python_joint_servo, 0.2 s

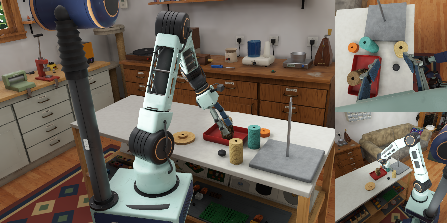R joints 28 21 25 115 -49 56 121, 445 -188 146, -2 -50 -86, -100 6 -1, 78. Torso joints 285. Base. Camera -746 -307 726, 88 28 -38, 26 -96 -9
arm.servo_j([0.482, 0.361, 0.434, 2.015, -0.852, 0.981, 2.115])
arm.gripper.move(0.078)
torso.move(0.285)
base.move(0.000, 0.000, 0.000)

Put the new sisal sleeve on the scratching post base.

arm.servo_j([0.504, 0.304, 0.420, 2.109, -0.848, 0.933, 2.114])
